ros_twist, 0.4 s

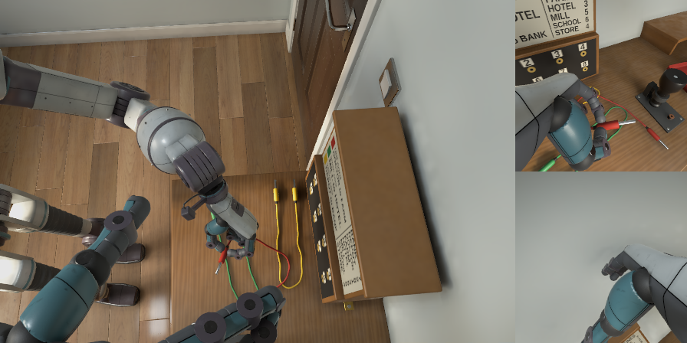R 601 -157 760, 58 74 -34, 81 -56 17, 119, tips 21 -14 152, 30 130 154, 6 130 155. L 586 -45 143, -27 -45 -85, -96 15 22, 0, tips 25 -42 134, 32 -68 136, 8 -56 79. Base. Camera 649 -205 1078, 1 37 -93, 100 3 2

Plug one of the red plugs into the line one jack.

right_twist: {linear: {x: 0.000, y: 0.000, z: 0.000}, angular: {x: 0.00, y: 0.00, z: 0.00}}
right_gripper: {position: 0.119}
right_thumb: {thumb_x: 0.000, thumb_y: 0.000, thumb_z: 0.000}
right_index: {index_x: 0.000, index_y: 0.000, index_z: 0.000}
right_middle: {middle_x: 0.000, middle_y: 0.000, middle_z: 0.000}
left_twist: {linear: {x: 0.028, y: 0.072, z: 0.046}, angular: {x: 0.01, y: 0.13, z: 0.73}}
left_gripper: {position: 0.000}
left_thumb: {thumb_x: 0.000, thumb_y: 0.000, thumb_z: 0.000}
left_index: {index_x: 0.000, index_y: 0.000, index_z: 0.000}
left_middle: {middle_x: 0.000, middle_y: 0.000, middle_z: 0.000}
cmd_vel: {linear: {x: 0.000, y: 0.000}, angular: {z: 0.000}}
